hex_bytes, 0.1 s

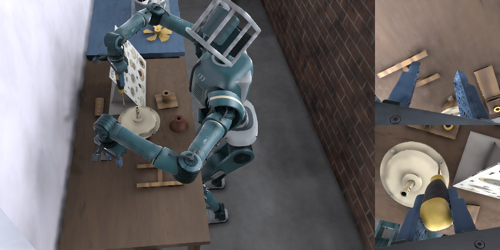R -271 1077 1160, 3 100 -6, -52 7 85, 29. L -245 1090 737, 0 100 1, -82 -1 57, 46. Base. Camera 1371, 2 76 64, 100 -3 0

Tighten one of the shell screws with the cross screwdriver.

8177FF8217BC7F079DFFF8007FF80A80080080095C800800800
